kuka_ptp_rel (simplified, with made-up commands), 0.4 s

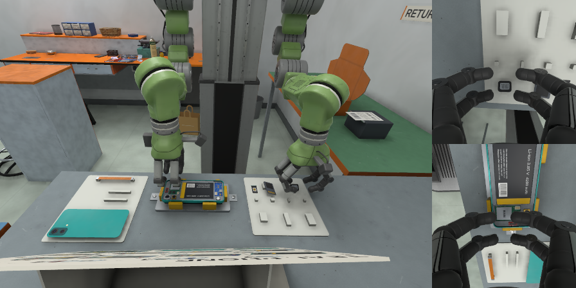R joints -3 -21 68 64 123 144 126, 468 -175 59, 1 0 -100, 100 1 1, 18, tips 18 -17 131, 18 17 131, -18 17 131, -18 -16 131. L joints -6 -30 79 55 135 123 -126, 472 169 34, 8 4 -100, 2 -100 -4, 29, tips 18 23 131, 18 -22 131, -18 -23 131, -18 22 130. Torso joints 741. Base. Camera 861 -71 440, -82 2 -57, 0 100 3

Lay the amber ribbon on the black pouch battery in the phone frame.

R: PTP_REL {A1 12.05, A2 -4.88, A3 3.14, A4 0.89, A5 1.49, A6 -1.88, A7 -10.59}
R: GRIP(15.9)
R: SET_thumb({thumb_x 0.0, thumb_y 1.8, thumb_z -0.5})
R: SET_index({index_x 0.0, index_y -1.1, index_z 0.0})
R: SET_middle({middle_x 0.0, middle_y -1.1, middle_z 0.0})
R: SET_ring({ring_x 0.0, ring_y 1.6, ring_z -0.8})
L: PTP_REL {A1 0.00, A2 0.46, A3 -1.62, A4 1.17, A5 0.01, A6 -0.02, A7 0.01}
L: GRIP(28.9)
SET_torso({t1 3.8})
